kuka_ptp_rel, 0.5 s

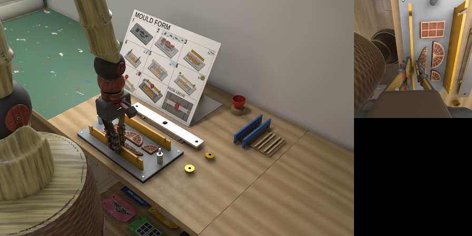R joints -53 0 50 117 1 13 -80, 234 268 48, 0 0 -100, 75 67 0, 13. Torso joints 255. Base. Camera 319 -649 834, 8 79 -60, 100 -10 1

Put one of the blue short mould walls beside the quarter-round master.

PTP_REL {A1 0.22, A2 -2.19, A3 -1.78, A4 1.41, A5 -0.12, A6 2.59, A7 0.16}
GRIP(12.5)
